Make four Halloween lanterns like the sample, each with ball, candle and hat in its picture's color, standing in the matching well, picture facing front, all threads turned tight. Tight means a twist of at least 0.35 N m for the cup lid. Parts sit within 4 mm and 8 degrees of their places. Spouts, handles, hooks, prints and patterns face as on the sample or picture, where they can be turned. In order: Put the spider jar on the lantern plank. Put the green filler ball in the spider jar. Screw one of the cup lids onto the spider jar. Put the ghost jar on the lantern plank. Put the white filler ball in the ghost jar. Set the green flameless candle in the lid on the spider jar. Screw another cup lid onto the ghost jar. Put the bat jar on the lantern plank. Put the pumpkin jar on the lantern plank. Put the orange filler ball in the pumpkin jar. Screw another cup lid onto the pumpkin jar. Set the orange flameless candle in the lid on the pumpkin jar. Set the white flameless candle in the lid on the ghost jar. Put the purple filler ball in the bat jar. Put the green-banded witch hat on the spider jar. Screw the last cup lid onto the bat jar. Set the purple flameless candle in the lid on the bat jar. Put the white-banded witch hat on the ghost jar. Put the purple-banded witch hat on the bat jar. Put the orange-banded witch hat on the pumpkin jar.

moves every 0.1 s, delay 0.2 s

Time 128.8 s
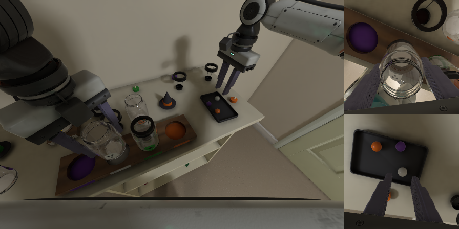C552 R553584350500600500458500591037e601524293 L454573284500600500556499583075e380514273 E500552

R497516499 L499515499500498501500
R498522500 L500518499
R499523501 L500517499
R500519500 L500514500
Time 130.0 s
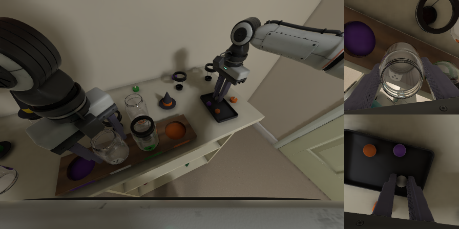C552 R552596350500600500458500591021e601529294 L454583284500600500554500584075e380519274 E500552

R500498500 L500499500
R500488500 L500489500
R500478500 L500477500
R500482500 L500463500500499500500e502481495
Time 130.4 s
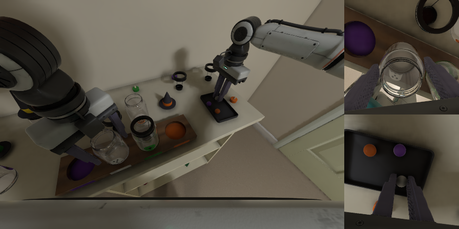C552 R552594350500600500458500591021e601529293 L454581284500600500554500584086e380518274 E500552

R500492500 L500454504500496500500e504477495
R500497500 L500460520499484500500e507482500
L500473536499471500460e509488505
L499489548500462500460e511493509
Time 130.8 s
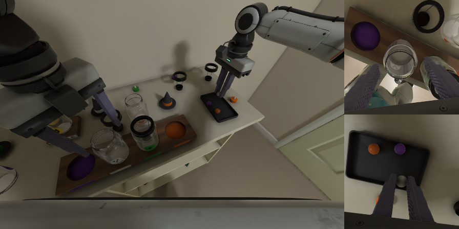C552 R552589350500600500458500591021e601527294 L454565286500600501549500587086e381512272 E500552

L499501554500457500460e512496512
L499506556500455500500
L499507556501455501460
L499508556501455501475
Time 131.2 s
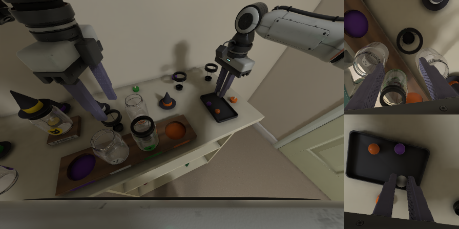C552 R552589350500600500458500591021e601527293 L454562307500600498492502600056e386508276 E500552

L499508556502454500500e522496516
L499509556502454500500
L499511556501456501500
L499518554501457501500
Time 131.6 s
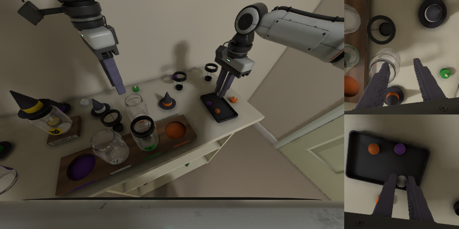C552 R552589350500600500458500591021e601526293 L453564331500600499429501571040e394507283 E500552

L500524551501459500500
L499528549502461500500e531513519
L499528546502463501500e534514518
L500523537501471501500e532515514
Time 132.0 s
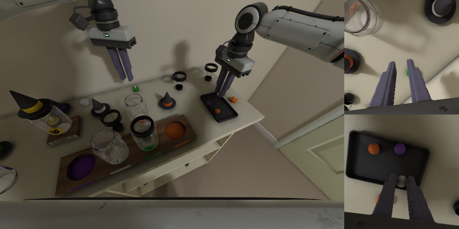C552 R552589350500600500458500591021e601526293 L452574357501600499400501507021e411512295 E500552

L500517525501480500500
L500510513502489500500
hold
L500501501
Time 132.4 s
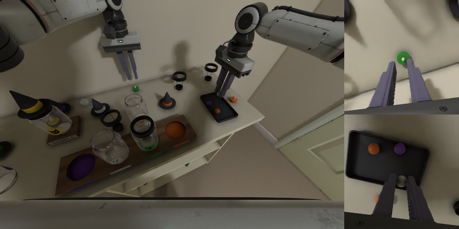C552 R552589350500600500458500591021e601526293 L452581368501600499404500474021e422517300 E500552

hold
hold
L498507500
L497515499
L498522499499500500500
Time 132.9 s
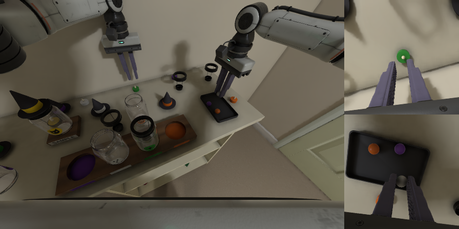C552 R552589350500600500458500591021e601526293 L452582369500600500403500474021e421517300 E500552

L499524500
L500520500
L500513500
L499506500
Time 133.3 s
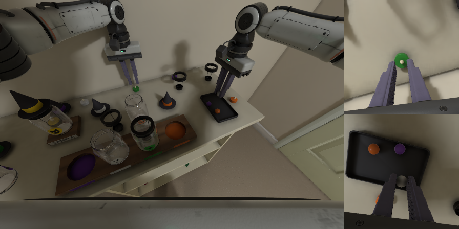C552 R552589350500600500458500591021e601526293 L451591369500600499403500474021e420522301 E500552

hold
hold
L501500500500500500479
hold
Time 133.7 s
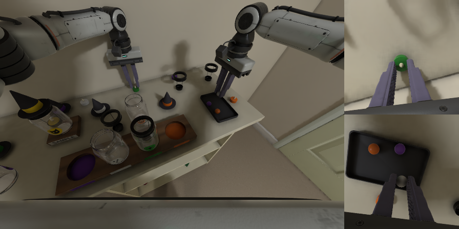C552 R552589350500600500458500591021e601526293 L451594369500600499403500474021e420523301 E500552

hold
hold
hold
hold
R499499499 L500498500
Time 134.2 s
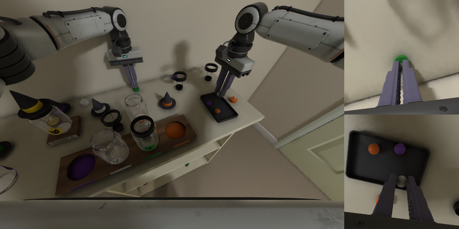C552 R552589350500600500458500591021e601526293 L451594369500600499404500474005e420523301 E500552

R492496494500497500500 L500491500
R482492487500494501500e498492500 L499482500
R471487479500491500500 L498470498e501483497
R463483473500488500500 L497462494e497477494
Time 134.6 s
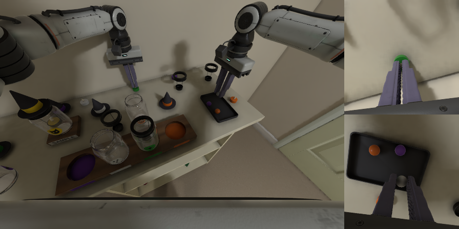C552 R550588349500600500456500590021e601526293 L451592369500600499404500474004e420522300 E500552

R458482470500487500500 L492459487
R458482469500487500500 L487460481
R457481469499486500500 L484462477
R457481469499486500500 L483465474
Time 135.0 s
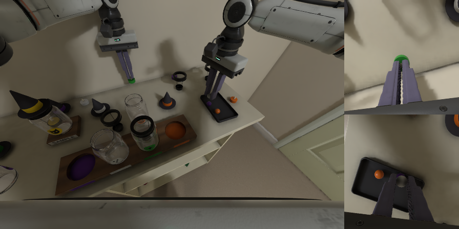C552 R535581338500600501441500581021e596521295 L449577366500600500404500474005e417514298 E500552

R457481469499487501500 L483467474
R458482469500487501500 L484469476e481483483
R458482469500486500500 L488475481
R458481469499486500500 L492483487
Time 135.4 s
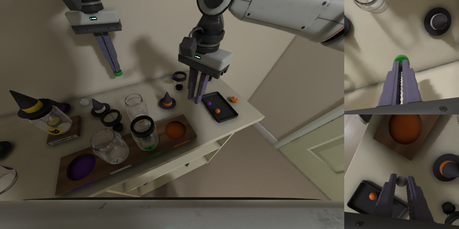C552 R516573324500600500426500567021e586517299 L442560355500600500403500474005e406506290 E500552

R458482470499487500500 L496493494
R457483470500487501500e462485501
R457485469500486501500e461487499
R459488470500487501500e461490497
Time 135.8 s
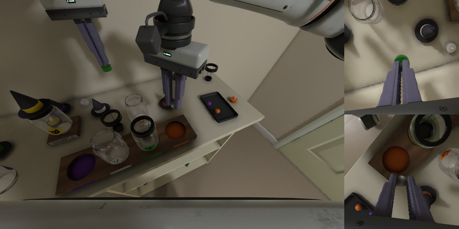C552 R498565310501600500413501550021e571511301 L438553349500600500404500474005e401502286 E500552

R467492476499490500500e468493496
R477495484499492500500
R488498492
R497500498500499501500
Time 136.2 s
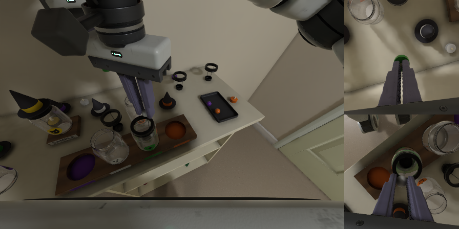C552 R479559296501600500405501531021e552505299 L438553349500600499404500474005e402502286 E500552

hold
hold
R500500500 B500500501
B500500510
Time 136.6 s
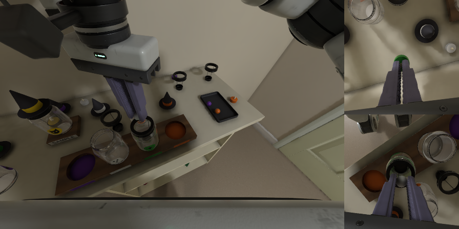C552 R477559295500600500404500529021e551505299 L438553349500600499403500474005e401502286 E500552

B500500526
B500500543
R498500499 L498500499 B500500555
L498499499 B500500561
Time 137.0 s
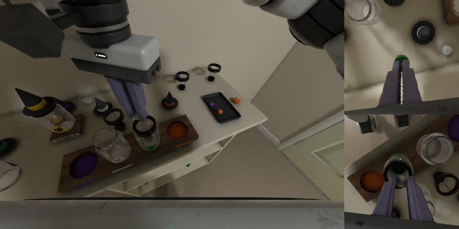C552 R477559295500600499404500529021e549505300 L438553349500600499403500474005e400502284 E500552

B500500561
B500500555
B500500544
L501500500500500501500 B500500528
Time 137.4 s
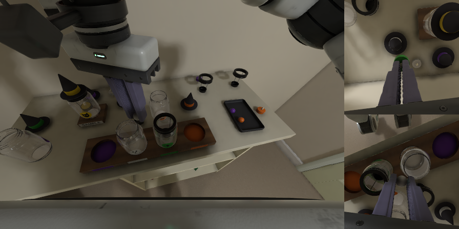C552 R477559295500600499404500529021e551505299 L438552349500600499404500474005e401502286 E500552

hold
R502500501 L502500501
hold
hold
